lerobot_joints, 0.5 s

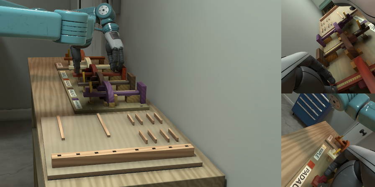R joints 93 -5 -93 73 95 -43 -17, 446 204 69, 3 11 -99, 0 99 11, 10, tips 16 29 124, 15 65 125, 7 43 71. L joints 75 36 -53 70 92 -78 -51, 590 206 69, 0 0 -100, -26 97 0, 5, tips 16 -37 124, 21 -57 126, 4 -57 125. Torso joints 271. Base. Camera 232 -1303 424, 29 92 -28, 96 -29 4
{"right_j1.pos": 92.9, "right_j2.pos": -4.8, "right_j3.pos": -93.3, "right_j4.pos": 73.3, "right_j5.pos": 94.9, "right_j6.pos": -43.2, "right_j7.pos": -16.6, "right_grip.pos": 10, "right_thumb_x.pos": 15.5, "right_thumb_y.pos": 29.1, "right_thumb_z.pos": 124.2, "right_index_x.pos": 15.1, "right_index_y.pos": 65.0, "right_index_z.pos": 125.3, "right_middle_x.pos": 6.6, "right_middle_y.pos": 43.3, "right_middle_z.pos": 70.8, "left_j1.pos": 74.6, "left_j2.pos": 36.5, "left_j3.pos": -53.5, "left_j4.pos": 70.1, "left_j5.pos": 92.3, "left_j6.pos": -78.1, "left_j7.pos": -50.6, "left_grip.pos": 5, "left_thumb_x.pos": 15.6, "left_thumb_y.pos": -36.9, "left_thumb_z.pos": 124.4, "left_index_x.pos": 20.8, "left_index_y.pos": -56.7, "left_index_z.pos": 125.7, "left_middle_x.pos": 4.0, "left_middle_y.pos": -56.9, "left_middle_z.pos": 125.2, "t1.pos": 270.5, "forward.pos": 0.0, "left.pos": 0.0, "turn_left.pos": 0.0}

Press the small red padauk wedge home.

{"right_j1.pos": 94.8, "right_j2.pos": -7.9, "right_j3.pos": -92.0, "right_j4.pos": 69.7, "right_j5.pos": 96.8, "right_j6.pos": -47.1, "right_j7.pos": -16.7, "right_grip.pos": 11, "right_thumb_x.pos": 15.8, "right_thumb_y.pos": 29.5, "right_thumb_z.pos": 124.3, "right_index_x.pos": 14.9, "right_index_y.pos": 64.7, "right_index_z.pos": 125.2, "right_middle_x.pos": 6.6, "right_middle_y.pos": 43.2, "right_middle_z.pos": 73.5, "left_j1.pos": 73.8, "left_j2.pos": 36.4, "left_j3.pos": -53.5, "left_j4.pos": 69.8, "left_j5.pos": 92.1, "left_j6.pos": -77.5, "left_j7.pos": -51.2, "left_grip.pos": 5, "left_thumb_x.pos": 15.7, "left_thumb_y.pos": -36.3, "left_thumb_z.pos": 125.1, "left_index_x.pos": 21.6, "left_index_y.pos": -57.1, "left_index_z.pos": 125.5, "left_middle_x.pos": 4.0, "left_middle_y.pos": -56.8, "left_middle_z.pos": 125.1, "t1.pos": 270.5, "forward.pos": 0.0, "left.pos": -0.1, "turn_left.pos": 0.0}
